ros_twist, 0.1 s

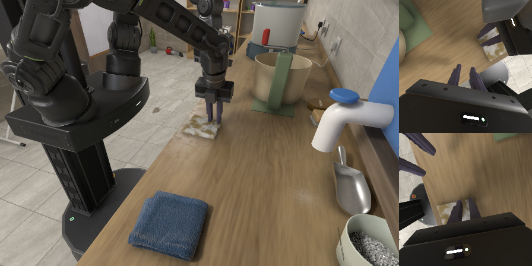R 493 39 897, 1 20 -98, 100 -2 0, 19. L 449 139 963, 10 -10 -99, -71 -70 0, 26. Camera 648 -600 1296, -25 78 -58, 95 32 2

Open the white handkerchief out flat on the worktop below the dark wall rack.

right_twist: {linear: {x: 0.001, y: 0.000, z: 0.000}, angular: {x: 0.02, y: 0.06, z: 0.00}}
right_gripper: {position: 0.013}
left_twist: {linear: {x: 0.000, y: 0.000, z: 0.000}, angular: {x: 0.00, y: 0.00, z: 0.00}}
left_gripper: {position: 0.026}
